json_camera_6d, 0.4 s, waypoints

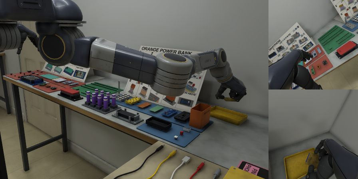R 393 43 907, -1 76 64, 100 3 -3, 23, tips 17 20 107, 17 72 108, 6 45 64, -10 43 57, -22 41 52. L -537 -199 1125, -3 96 29, -64 20 -74, 96, tips 15 12 123, 21 -106 124, 4 -106 125, -13 -107 122, -28 -104 102. Base. Camera 385, 3 -96 -29
{"right": {"position": [0.393, 0.043, 0.907], "rotation": [0.040, -0.644, 0.764, 0.999, 0.032, -0.025], "gripper": 0.023, "thumb": [0.017, 0.020, 0.107], "index": [0.017, 0.072, 0.108], "middle": [0.006, 0.045, 0.064], "ring": [-0.010, 0.043, 0.057], "little": [-0.022, 0.041, 0.052]}, "left": {"position": [-0.537, -0.199, 1.125], "rotation": [0.766, 0.203, -0.610, -0.643, 0.204, -0.738], "gripper": 0.096, "thumb": [0.015, 0.012, 0.123], "index": [0.021, -0.106, 0.124], "middle": [0.004, -0.106, 0.125], "ring": [-0.013, -0.107, 0.122], "little": [-0.028, -0.104, 0.102]}, "base": [0.000, 0.000, 0.000]}

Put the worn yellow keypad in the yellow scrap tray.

{"right": {"position": [0.411, 0.073, 0.949], "rotation": [0.144, -0.638, 0.756, 0.989, 0.056, -0.141], "gripper": 0.008, "thumb": [0.017, 0.024, 0.105], "index": [0.017, 0.068, 0.107], "middle": [0.006, 0.045, 0.064], "ring": [-0.010, 0.043, 0.057], "little": [-0.021, 0.040, 0.053]}, "left": {"position": [-0.538, -0.199, 1.125], "rotation": [0.765, 0.203, -0.611, -0.643, 0.205, -0.738], "gripper": 0.096, "thumb": [0.015, 0.012, 0.123], "index": [0.021, -0.106, 0.124], "middle": [0.004, -0.106, 0.125], "ring": [-0.013, -0.107, 0.122], "little": [-0.028, -0.104, 0.102]}, "base": [0.000, 0.001, 0.000]}
